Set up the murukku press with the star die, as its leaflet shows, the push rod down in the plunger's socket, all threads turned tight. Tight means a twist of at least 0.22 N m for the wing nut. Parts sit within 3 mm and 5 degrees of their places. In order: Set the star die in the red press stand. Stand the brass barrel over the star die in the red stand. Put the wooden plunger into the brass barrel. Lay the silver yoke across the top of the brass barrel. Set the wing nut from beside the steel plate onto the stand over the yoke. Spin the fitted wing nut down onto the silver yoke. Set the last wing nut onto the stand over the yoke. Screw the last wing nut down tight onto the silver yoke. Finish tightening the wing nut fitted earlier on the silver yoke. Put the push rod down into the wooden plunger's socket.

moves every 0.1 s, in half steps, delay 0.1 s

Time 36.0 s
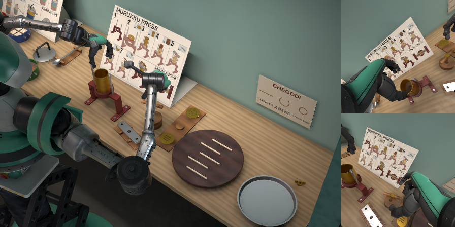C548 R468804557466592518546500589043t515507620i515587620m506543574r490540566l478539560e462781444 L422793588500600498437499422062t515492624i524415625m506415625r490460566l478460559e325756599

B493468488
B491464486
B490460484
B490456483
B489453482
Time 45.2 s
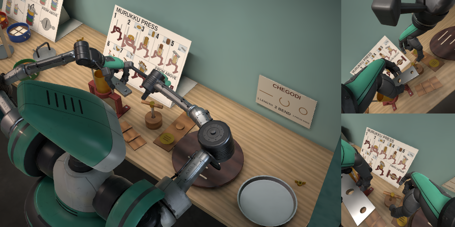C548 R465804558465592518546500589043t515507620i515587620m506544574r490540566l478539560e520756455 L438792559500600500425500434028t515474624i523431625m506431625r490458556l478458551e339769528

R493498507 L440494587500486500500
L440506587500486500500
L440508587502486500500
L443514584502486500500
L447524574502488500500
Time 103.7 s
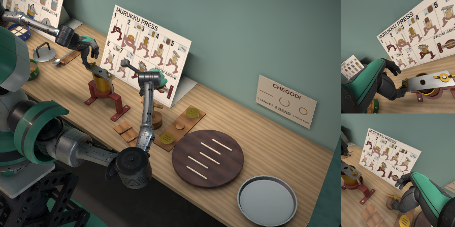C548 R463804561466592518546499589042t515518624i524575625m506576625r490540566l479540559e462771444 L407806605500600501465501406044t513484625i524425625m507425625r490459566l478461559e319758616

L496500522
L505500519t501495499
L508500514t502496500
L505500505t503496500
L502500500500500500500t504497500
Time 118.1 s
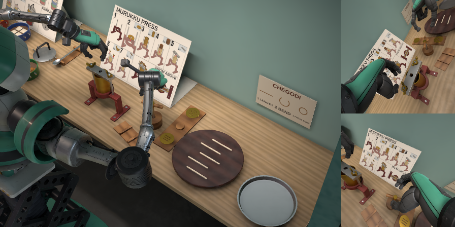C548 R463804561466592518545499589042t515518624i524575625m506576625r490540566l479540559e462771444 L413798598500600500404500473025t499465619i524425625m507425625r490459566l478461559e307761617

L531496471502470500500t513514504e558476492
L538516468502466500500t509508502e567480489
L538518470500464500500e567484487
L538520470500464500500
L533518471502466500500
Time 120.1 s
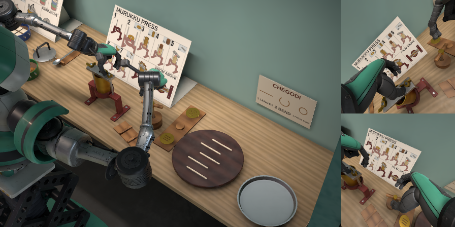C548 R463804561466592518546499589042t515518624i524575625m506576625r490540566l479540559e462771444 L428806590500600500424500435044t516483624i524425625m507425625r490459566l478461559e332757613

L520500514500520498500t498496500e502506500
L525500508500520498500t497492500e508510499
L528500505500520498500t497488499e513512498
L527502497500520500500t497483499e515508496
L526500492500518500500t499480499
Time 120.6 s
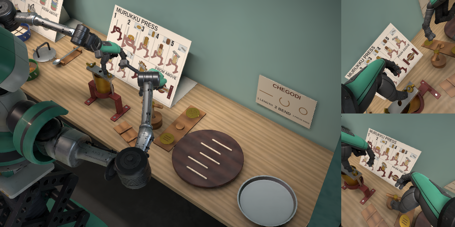C548 R463804561466592518546499589042t515518624i524575625m506576625r490540566l479540559e462771444 L433806592500600500415500447055t515495625i524425625m507425625r490459566l478461559e332758613

L519500493500512498500t501476498
Lt504474498
Lt506471498
Lt507469497
Lt508468496
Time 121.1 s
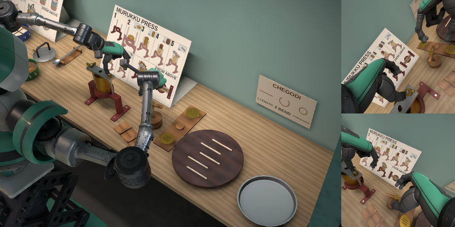C548 R463804561466592518545499589042t515518624i524575625m506576625r490540566l479540559e462771444 L435806591500600500411500455054t510494624i524425625m507425625r490459566l478461559e333759613

Lt509467495
Lt509466494
Lt510466494
Lt510465493
Lt511465492
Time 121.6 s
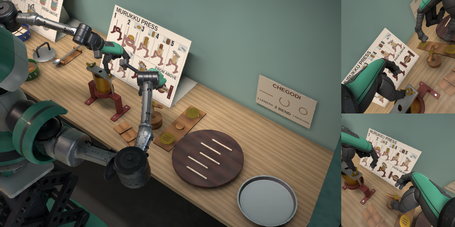C548 R462804561466592518545499589042t515518624i524575625m506576625r490540566l479540559e462771444 L434806591500600500411500455048t511488624i524425625m507425625r490459566l478461559e333759613

Lt511465492
hold
Lt511466492
L514498498500500498500t511466491
L521500494500512498500
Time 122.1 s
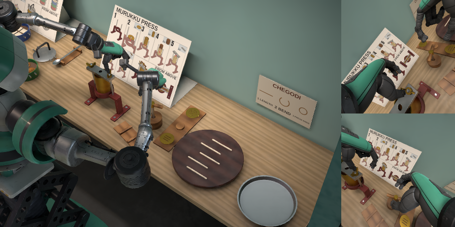C548 R462804561466592518545499589042t515518624i524575625m506576625r490540566l479540559e462771444 L434806591500600500410499455046t512486624i524425625m507425625r490459566l478461559e333759613

L526500488500524498500t511467491
L527500482500530498500t512467491
L528500480500532498500t512468492
L526500476500532498500
L527500472498532498500t513468492
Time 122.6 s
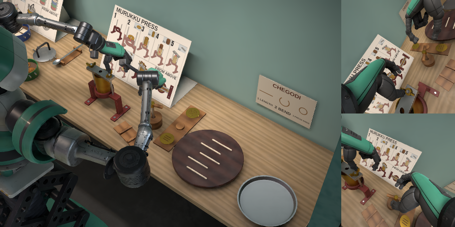C548 R462803561466592518545499589042t515518624i524575625m506576625r490540566l479540559e462771444 L436806589499600500403499474046t512485624i524425625m507425625r490459566l478461559e333761613

L525502470498532498500
L524502468498530498500t515467492
L521500471498518498500
Lt516466493
Lt517466493
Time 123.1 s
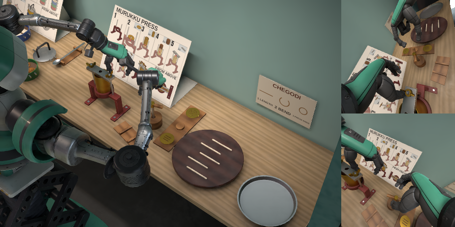C548 R462804562466592518545499589042t515518624i524575625m506576625r490540566l479540559e462771444 L438806586499600501400499500049t510489624i524425625m507425625r490459566l478461559e334764613

L516500478498500498500t518465493
hold
Lt519465493
R505504495500498500500t500502500i500498500m500498500 L516500480
R507514497497498493500t500504500m500499500 L504500489t520465492e500498500
R510524502493496485500t501510499i499496500m500496500r500501498l500500498 L492498499
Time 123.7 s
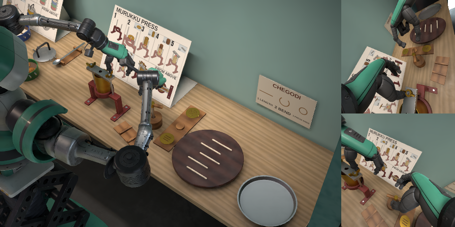C548 R462804562466593518545499589041t515519624i524575625m506575625r490540566l479540559e462771444 L438806586499600501400499500050t511490624i524425625m507425625r490459566l478461559e334764613

R511534506488494478500t500502500i499499500m501500500r500501500l500499500 L487496506t519466492
R510540510485494471500t500498500m500499500r500500501 L487488506
R510544512485494467500i500501500 L494468499t512475493
R508542512487494467500t500497500 L499446494t508479494
R507534507490494474500 L490430500496494499500t506483495
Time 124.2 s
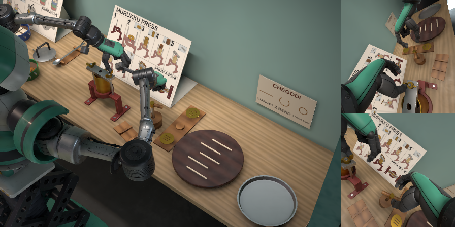C548 R466813564486599506541500591036t515522624i523573625m506573625r490540566l479539559e465771451 L434805590499600500400499501034t523474623i524425625m507425625r490459566l478461559e328763615

R504526503493496481500 L471432515494486499500t501493498
R500514500496498489500 L441460539488478498500t490517505e439492512
R498504502 L418488555484474499500t487522505e416502514
L408506563482470499500t490518504
L408508563482470497500t495509501
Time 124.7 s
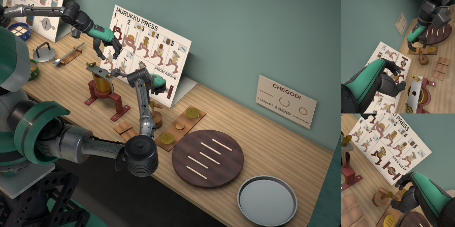C548 R467818565500600500538500592038t515520624i523573625m506573625r490540566l479539559e466771456 L422793598502600491401500485036t518475624i524425625m507425625r490459566l478461559e311760617

L410510562484470497500t498504500
L411508560484470497500
L409508559485470495500
L408508561483470493500
L408508561483470493500e408512468
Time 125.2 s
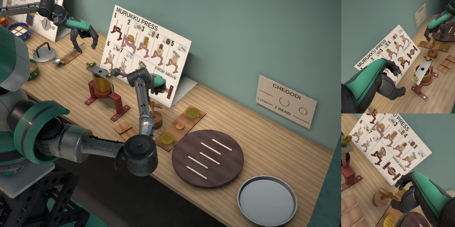C548 R467818565500600500538499592038t515520624i523573625m506573625r490540566l479539559e466771456 L401795612509597479408501461042t515482624i524425625m507425625r490459566l478461559e289766615

L411508560485470493500
R498500498 L413516556487472492500
L420528551489474492500
L446538533493482495500
L473542516
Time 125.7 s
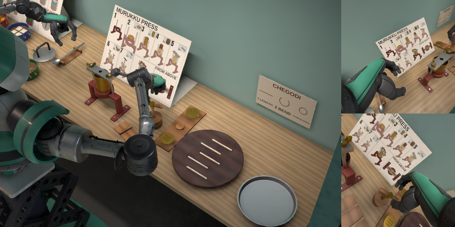C548 R467818565500600500538499592038t515520624i523573625m506573625r490540566l479539559e466771456 L378799628524593471422501437042t515482624i524425625m507425625r490459566l478461559e264770603

L493530503498498500500
hold
hold
L498500498
hold
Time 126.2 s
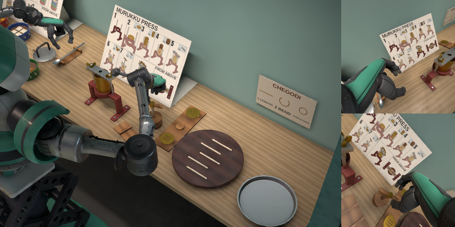C548 R467818565500600500538499592038t515520624i523573625m506573625r490540566l479539559e466771456 L376804629525592470424500435042t515482624i524425625m507425625r490459566l478461559e263771602

hold
R498516502
R495534505
R495546505
R496544501
R498536498
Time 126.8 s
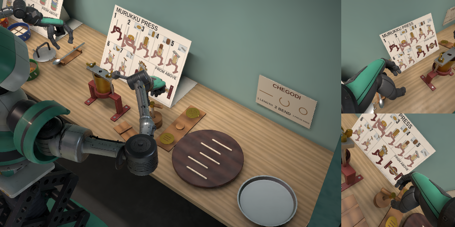C548 R467825567500600500538500592038t515520624i523573625m506573625r490540566l479539559e467773457 L376804629525592470424500435042t515482624i524425625m507425625r490459566l478461559e263771602

R499526496e503502509
R498514498e503498509
Re503500509
hold
hold
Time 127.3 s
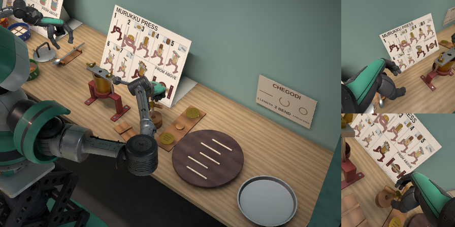C548 R467829567500600501538499592038t515520624i523573625m506573625r490540566l479539559e467773457 L376804629525592470424500435042t515482624i524425625m507425625r490459566l478461559e263771602

Rt500506500i500495500m500495500
Rt500511500i500489500m500490500
Rt500512500i500488500m500489500
R498500498t500511500i500488500m500489500
Rt500502499i500499499m500499499r500500499
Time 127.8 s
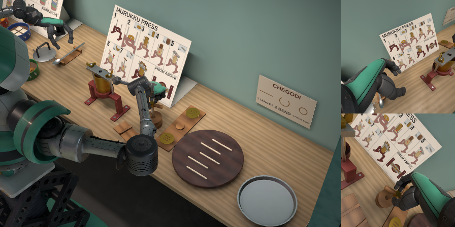C548 R467830566500600501538499592019t515530624i523564625m506564625r490540566l479539559e467773457 L376804629525592470424500435042t515482624i524425625m507425625r490459566l478461559e263771602

Rt500505498i500499499m500498499r500500498l500501498
Rt501510496i499498498m500497498r500500497l501500497
Ri499496499r500500497l501501497
Ri499495499m500495498r500500497l501501497
Rt500507498r500500497
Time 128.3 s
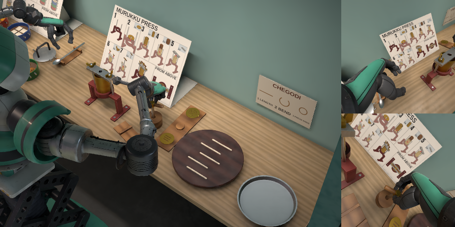C548 R467830566500600500538499592013t515534623i523561625m506562625r490540563l479539557e467773457 L376804629525592470424500435042t515482624i524425625m507425625r490459566l478461559e263771602

Rr500500497l500500498
Rt501508498r500500497l500500498
hold
Rt501509498m500495498r500501497l500501498
hold
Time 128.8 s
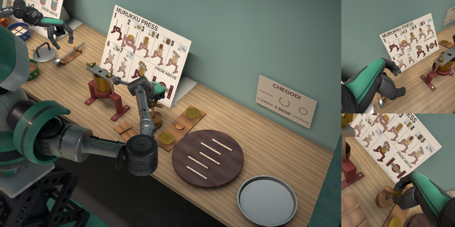C548 R467830566500600501538499592013t515533624i523560625m506562625r490540558l479540553e467773457 L376804629525592470424500435042t515482624i524425625m507425625r490459566l478461559e263771602

hold
Rr500501499l500501499
hold
R498490498
R498470498r499501499
R498444498
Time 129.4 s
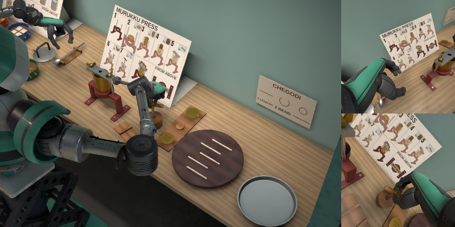C548 R467829566500600500538500592013t515533624i523560625m506562625r490542557l478542551e467773457 L376804629525592470424500435042t515482624i524425625m507425625r490459566l478461559e263771602

R498418500
R498400500
R500388500e504468515
R498384500
R496382499
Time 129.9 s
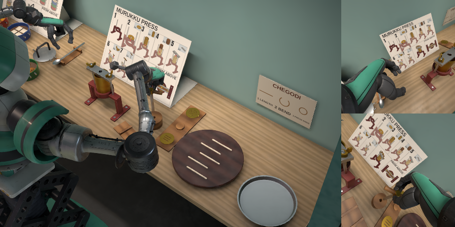C548 R467808566500600501538499592013t515533624i523560625m506562625r490542556l478542551e467768457 L376804629525592470424500435042t515482624i524425625m507425625r490459566l478461559e263771602

R487384504500498500500
R474388512500494500500
R456398523500488500500
R436412532500484500500e501458563
R418430541500482500500e498456569
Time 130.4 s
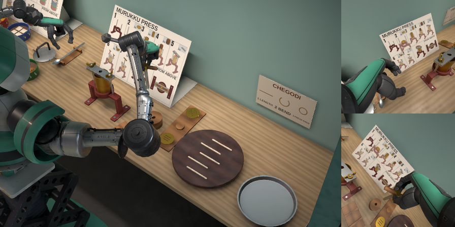C548 R462780569500600501534499594013t515533624i523560625m506562625r490542556l478542551e467760465 L376804629525592470424500435042t515482624i524425625m507425625r490459566l478461559e263771602

R405450545500480500500e495462574
R399462548500476500500e493468576
R398472550500476500500e488472581
R398474550500476500500e484474580
R396482549500476502500e480478582
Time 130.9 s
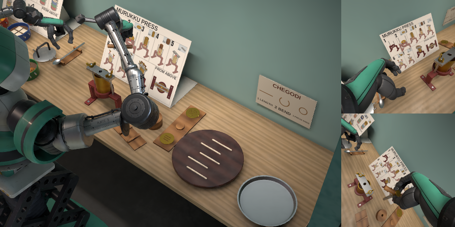C548 R436766582501600500514500599013t515533624i523560625m506562625r490542556l478542551e465749486 L376804629525592470424500435042t515482624i524425625m507425625r490459566l478461559e263772602

R403502546502478502500e482488570
R419542537502480500500e489504551
R445568523502486500500
R474570510
R494550501
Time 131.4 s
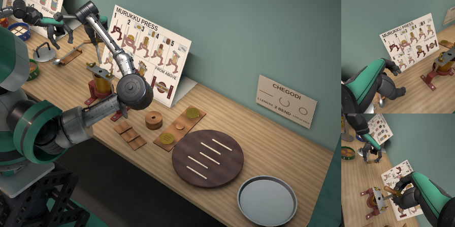C548 R417772591501600500498500600013t515533624i523560625m506562625r490542556l478542551e462748497 L376804629525592470424500435042t515482624i524425625m507425625r490459566l478461559e263771602

R501526496
hold
hold
hold
R498500500 L498500498
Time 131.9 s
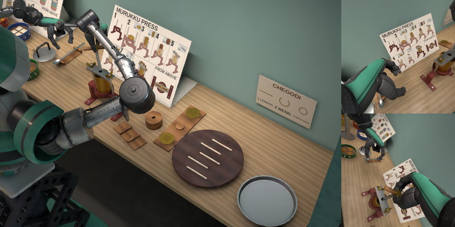C548 R416779592500600500497500600013t515533624i523560625m506562625r490542556l478542551e463751497 L376804629525592470424500435042t515482624i524425625m507425625r490459566l478461559e263771602

hold
R496502499
R494502497
R494502497
hold
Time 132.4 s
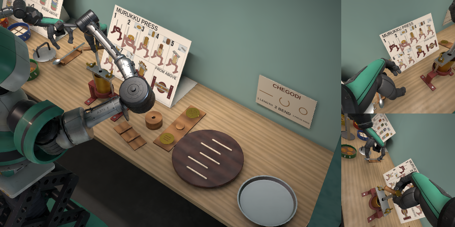C548 R415779592500600500497500600013t515533624i523560625m506562625r490542556l478542551e463751497 L376804629525592470424500435042t515482624i524425625m507425625r490459566l478461559e263771602

R498502500
R498506500
R498506498
R498506498
R498506498
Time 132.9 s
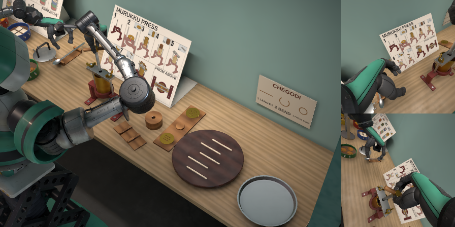C548 R415780592500600500497500600013t515533624i523560625m506562625r490542556l478542551e463752498 L376804629525592470424500435042t515482624i524425625m507425625r490459566l478461559e263771602

R498510498
R499510496
R499510496
R498506498
hold
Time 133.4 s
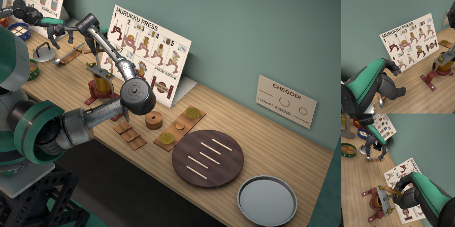C548 R415783592500600500497500600013t515533624i523560625m506562625r490542556l478542551e464753497 L376804629525592470424500435042t515482624i524425625m507425625r490459566l478461559e263771602

hold
R498500498
hold
R498504498500508500500
R498510498500516500500
R498514498500520500500
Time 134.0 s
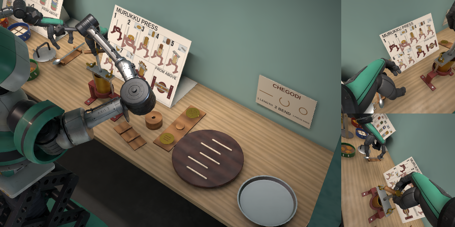C548 R415784592500600500501500600013t515533624i523560625m506562625r490542556l478542551e464753497 L376804629525592470424500435042t515482624i524425625m507425625r490459566l478461559e263771602

R498514498500522500500
R498512498500522500500
R499512496500522498500e494492509
R496514497502522498500e494490509
R496514497502522500500
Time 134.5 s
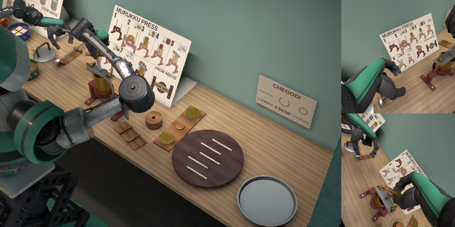C548 R416788592500600501520499598013t515533624i523560625m506562625r490542556l478542551e463751499 L376804629525592470424500435042t515482624i524425625m507425625r490459566l478461559e263771602

R498512498500522500500
R499518496500522500500
R498514498500522500500
R498514498500522500500
R498514498500522500500
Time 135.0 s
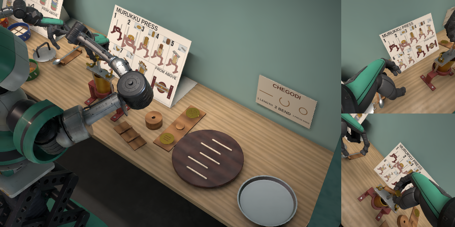C548 R415791592500600501539499592013t515533624i523560625m506562625r490542556l478542551e461750501 L376804629525592470424500436042t515482624i524425625m507425625r490459566l478461559e263771602

R498512498500522500500
R498512498500522500500
R498514498500522498500
R498514498500522498500
R498514498500522500500e491496517
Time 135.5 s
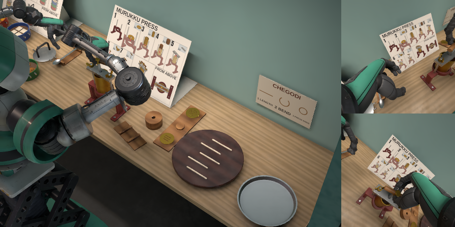C548 R415795592500600501557499582013t515533624i523560625m506562625r490542556l478542551e459750506 L376804629525592470424500435042t515482624i524425625m507425625r490459566l478461559e263771602

R499514496500520500500e491496515
R499514496502518500500
R498516498502512500500
R498522498
R498516498
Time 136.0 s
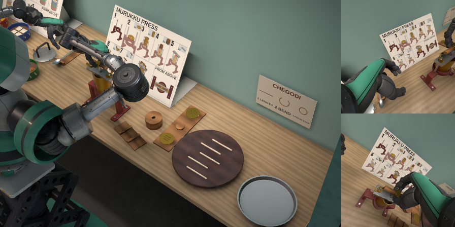C548 R416799592500600502568499573013t515533624i523560625m506562625r490542556l478542551e458749509 L376804629525592470424500435042t515482624i524425625m507425625r490459566l478461559e263771602

hold
hold
R496500497t501506499i500496499m499496499r500501500
Rt500502500i500499500m500499500r500501500
Rt500499500i500501500m500501500r500499500
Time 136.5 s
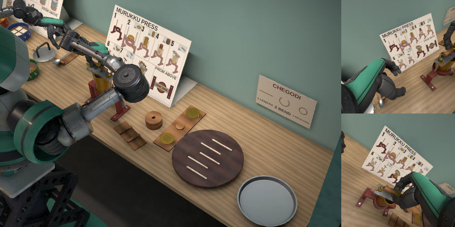C548 R416801592500600502568499573013t515533624i524560625m506562625r490543556l478542551e458750509 L376804629525592470424500435042t515482624i524425625m507425625r490459566l478461559e263771602

R498500498i500502500m501502500r500499500
Rt500498500i500502500m500502500
Rt500498500i500503500m500502500
Rt500494500i500506500m500505500r500500501l500499501
Rt500492500i500508500m500506500r500498503l500500503
Rm500505500r500499506l500499504
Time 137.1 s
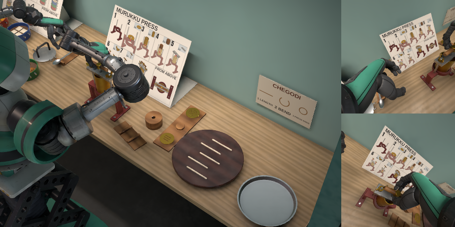C548 R415801592500600502568499573021t515529624i524565625m506566625r490542556l478541551e458750509 L376804629525592470424500435042t515482624i524425625m507425625r490459566l478461559e263771602

Rr500499504l501497504
Rr500500503l501498504
Rm500501500r500500502l501499504
Rr500500502
Rr500500502
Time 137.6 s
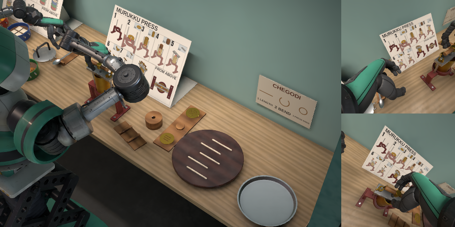C548 R416801592500600502568499573033t515523624i524571625m507571625r490540563l479539558e458750509 L376804629525592470424500435042t515482624i524425625m507425625r490459566l478461559e263771602

Rr500500502l500500501
Rr500500502
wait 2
R498496498
R498476498
R503454496
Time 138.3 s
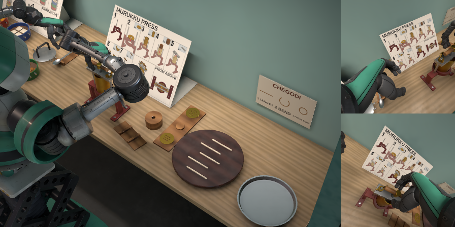C548 R416800592500600502568499573033t515523624i524571625m507572625r490540566l478539560e458750509 L376804629525592470424500435042t515482624i524425625m507425625r490459566l478461559e263771602

R517438485502496502500
R536438470503492505500
R563464450507488509500e541514404
R584494435508484512500e548538374
R596510427510480514500e541556357
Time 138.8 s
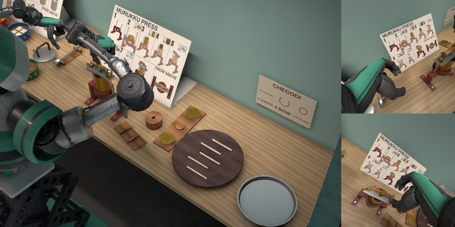C548 R425788585495600505563499577033t515523624i524571625m507572625r490540566l478539560e462749498 L376804630525592470424500435042t515482624i524425625m507425625r490459566l478461559e263771602

R596512425510480514500e524562358
R596514427510480514500e506558361
R596512427510482514500
R596514427507482515500
R596514427507480515500
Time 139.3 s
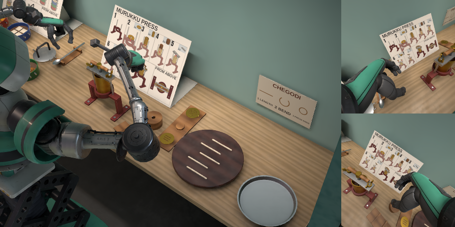C548 R449792567481598512549499587033t515523624i524571625m507572625r490540566l478539560e467763460 L376804629525592470424500435042t515482624i524425625m507425625r490459566l478461559e263771602

R593520431506480515500
R586528436506482513500
R558540455505488509500
R528548476501494504500
R506534491
